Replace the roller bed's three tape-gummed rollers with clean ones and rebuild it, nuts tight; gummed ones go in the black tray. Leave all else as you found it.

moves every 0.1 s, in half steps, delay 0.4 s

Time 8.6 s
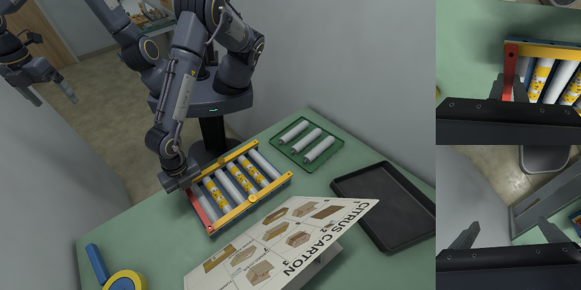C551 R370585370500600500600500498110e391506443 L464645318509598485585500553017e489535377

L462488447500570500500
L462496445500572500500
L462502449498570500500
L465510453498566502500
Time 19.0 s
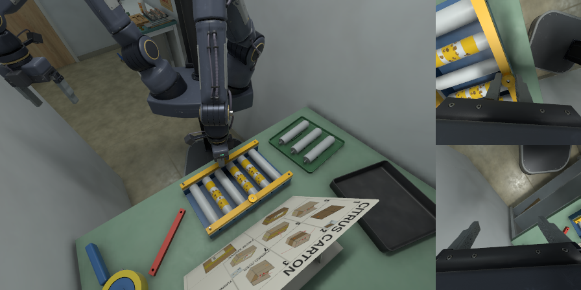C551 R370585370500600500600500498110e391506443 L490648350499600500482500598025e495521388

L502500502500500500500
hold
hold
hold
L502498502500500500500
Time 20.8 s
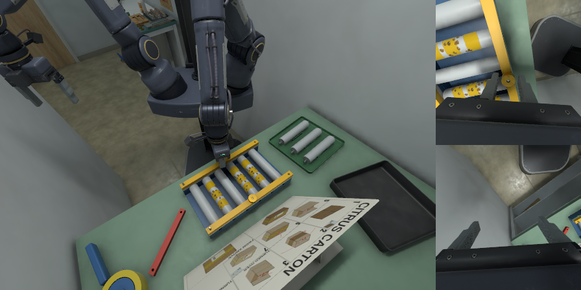C551 R370585370500600500600500498110e391506443 L490648350499600500480500598036e493521389

L502498502500604500500
L502500502500602500500
L502500502500602500500
L500498502500604500500
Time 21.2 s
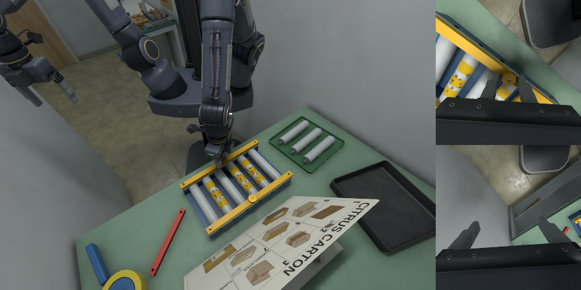C551 R370585370500600500600500498110e391506443 L490648349500600500550500586036e501521386

L500498502500602500500
L502500502500602500500
L502500502500602500500
L502498502500604500500
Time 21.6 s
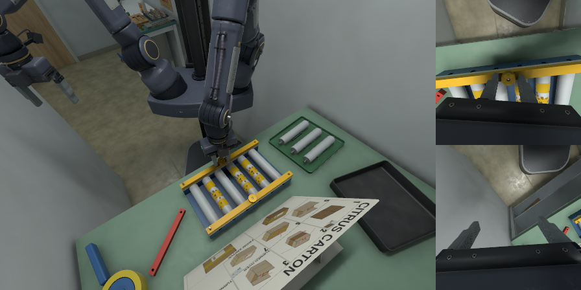C551 R370585370500600500600500498110e391506443 L490648349500600500597500525036e509521383

L502498502500604500500
L502500502500602500500
L500500502500604500500
L500500502500604500500
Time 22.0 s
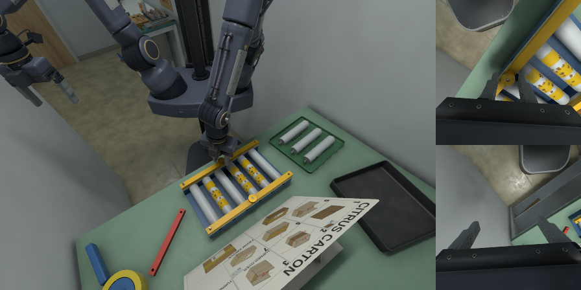C551 R370585370500600500600500498110e391506443 L490648349500600500586500448036e518523380

L502498502500602500500
L502498502500602500500
L500500502500604500500
L500500502500604500500
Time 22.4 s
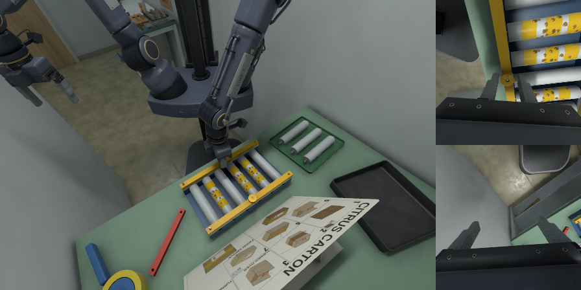C551 R370585370500600500600500498110e391506443 L490648349500600500524500403036e526525378

L502498502500602500500
L502498502500602500500
L500500502500602502500
L500500502500602502500
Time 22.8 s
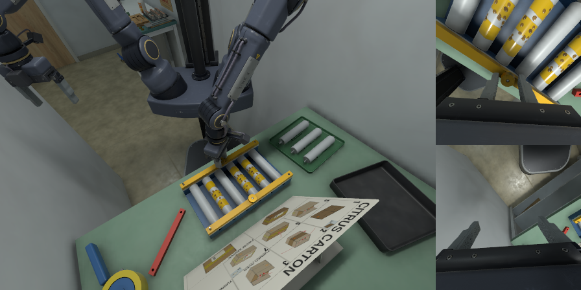C551 R370585370500600500600500498110e391506443 L490648349501600500447500415036e533529375

L500500502500604500500
L502498502500604500500
L502498502500604500500
L500500502500576500500
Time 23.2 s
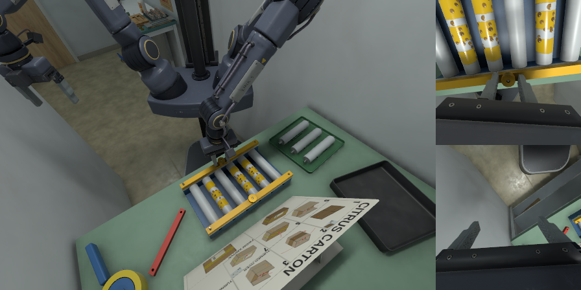C551 R370585370500600500600500498110e391506443 L490648349500600500403500476036e540533374

L500500500500532500500
hold
hold
hold
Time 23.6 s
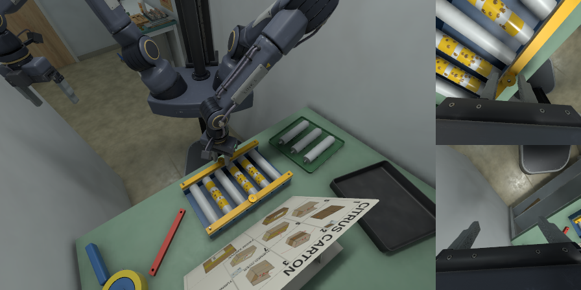C551 R370585370500600500600500498110e391506443 L490648349500600500411500545036e545537372

hold
hold
L502498504
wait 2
L502500502500502500464
hold
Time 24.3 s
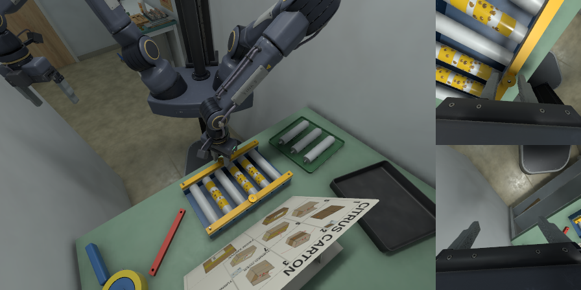C551 R370585370500600500600500498110e391506443 L490648349500600500418500557036e546538371

hold
hold
L504498500498498500500
L504498500498472500500e502498502
